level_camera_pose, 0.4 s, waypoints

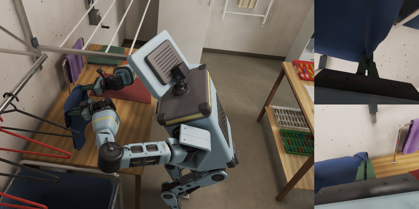R -362 925 1089, -93 34 12, 13 1 99, 4. L -387 926 893, -93 34 10, -11 -1 -99, 7. Base. Camera 1994, 4 69 73, 100 -6 0
R409731522407534512513501599004 L403731473407534510489499401007 B500500500

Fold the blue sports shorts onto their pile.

R409731522407534512513501599000 L403731473406534510489499401000
